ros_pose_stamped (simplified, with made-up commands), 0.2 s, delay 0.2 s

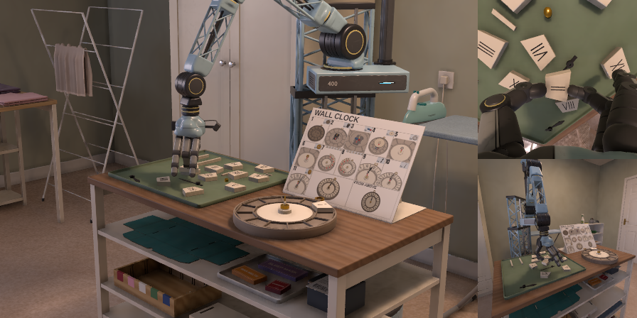R 407 -588 64, 4 -2 -100, 97 -23 4, 35, tips 0 -31 158, 30 106 171, 0 28 160, -30 106 171. Base. Camera 2712 -591 708, -96 7 -26, 7 100 0
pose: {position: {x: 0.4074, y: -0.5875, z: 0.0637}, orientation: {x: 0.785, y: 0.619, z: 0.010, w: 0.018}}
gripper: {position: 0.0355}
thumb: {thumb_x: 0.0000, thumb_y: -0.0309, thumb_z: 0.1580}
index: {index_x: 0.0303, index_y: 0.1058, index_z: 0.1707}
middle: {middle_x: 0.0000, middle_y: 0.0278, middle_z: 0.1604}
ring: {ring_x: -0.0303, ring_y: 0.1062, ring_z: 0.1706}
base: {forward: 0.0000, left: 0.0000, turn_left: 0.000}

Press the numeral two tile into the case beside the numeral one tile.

pose: {position: {x: 0.4837, y: -0.4944, z: 0.0669}, orientation: {x: 0.669, y: 0.743, z: 0.012, w: 0.013}}
gripper: {position: 0.0207}
thumb: {thumb_x: 0.0000, thumb_y: -0.0282, thumb_z: 0.1567}
index: {index_x: 0.0303, index_y: 0.1057, index_z: 0.1707}
middle: {middle_x: 0.0000, middle_y: 0.0228, middle_z: 0.1583}
ring: {ring_x: -0.0303, ring_y: 0.1063, ring_z: 0.1701}
